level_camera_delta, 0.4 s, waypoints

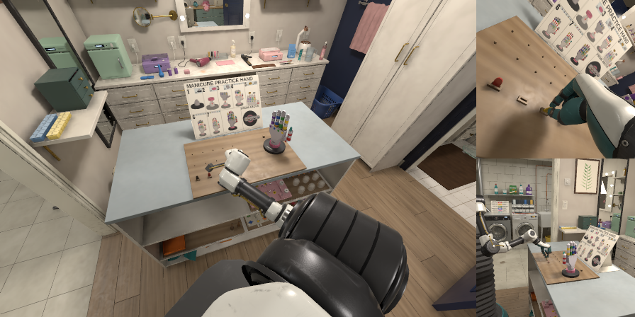R -19 632 543, 7 98 17, -23 -15 96, 0, tips 15 39 125, 17 53 126, 7 43 74, -10 41 66, -22 39 60. Base. Head -48 46. Camera 677, 1 73 69, 100 -1 0

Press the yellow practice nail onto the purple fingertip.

R500501500t501512495i502488495m500500496r500500496l502500496 E501500
